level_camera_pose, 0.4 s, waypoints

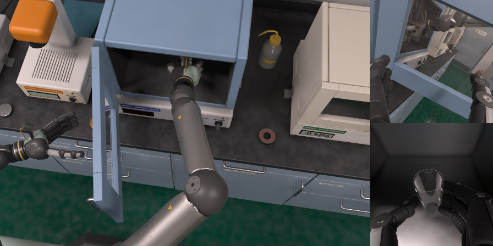R 4 1131 710, 5 52 85, 100 -2 -5, 34, tips 0 -27 145, 23 23 147, 0 24 146, -23 17 146. L -338 1099 425, 95 7 31, 32 -32 -89, 126, tips 0 76 145, 23 -74 147, 0 -74 147, -23 -74 147. Camera 1378, 0 92 39, 100 0 0
R501783428505552585600498495034t500500500i500500500m500500500r500500500 L416775356595507531532468411126t500500500i500500500m500500500r500500500

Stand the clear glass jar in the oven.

R494785437497551586600498504019t500510498i500493498m500495499r500494498 L415775356595507531532468411126
